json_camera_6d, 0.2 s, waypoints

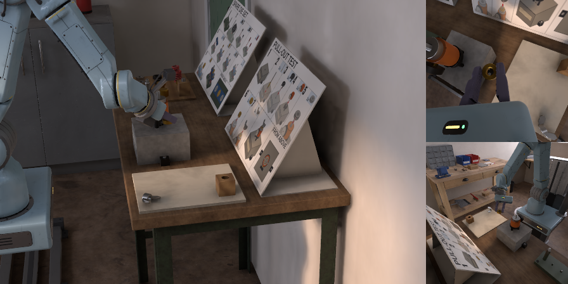R -105 -58 1761, 57 32 76, 71 26 -65, 26. Camera 801, -2 -91 -40
{"arm": {"position": [-0.105, -0.058, 1.761], "rotation": [0.403, -0.912, 0.078, 0.714, 0.260, -0.650], "gripper": 0.026}}

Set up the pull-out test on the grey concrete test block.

{"arm": {"position": [-0.120, -0.099, 1.790], "rotation": [0.390, -0.916, 0.093, 0.745, 0.254, -0.617], "gripper": 0.000}}
